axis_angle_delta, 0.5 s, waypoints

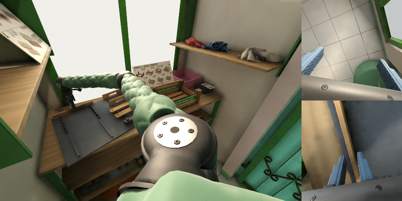R 912 -647 57, 0 0 -100, -86 50 0, 23. L 457 466 50, 6 16 -98, 25 -96 -15, 110. Base. Head -72 34. Camera 89 -85 659, 26 -79 -56, -95 -31 1

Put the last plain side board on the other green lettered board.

right position: 0.0 0.1 -2.7; rotation: -0.37 -0.92 0.13 0.2
left position: 0.0 0.0 0.0; rotation: 0.79 -0.56 0.23 0.1
base: 0.0 0.0 0.0
